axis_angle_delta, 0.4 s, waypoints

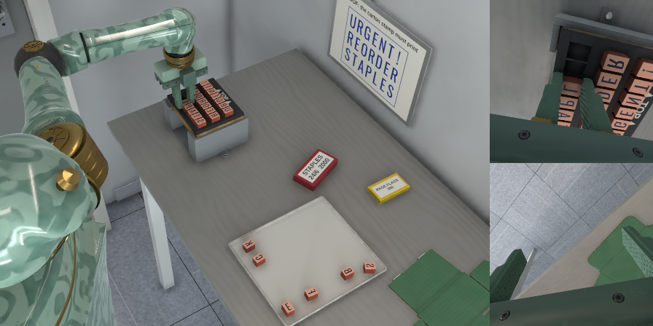R 467 -228 262, 0 0 -100, 0 100 0, 110. L 206 671 108, 1 0 -100, 85 53 1, 21. Base. Camera 365 -373 1066, -1 66 -75, 100 2 0

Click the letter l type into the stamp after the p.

right position: 0.0 0.0 0.0
left position: 0.0 0.0 0.0; rotation: -1.00 0.03 0.09 0.2; gripper: 0.0
base: 0.0 0.0 0.0
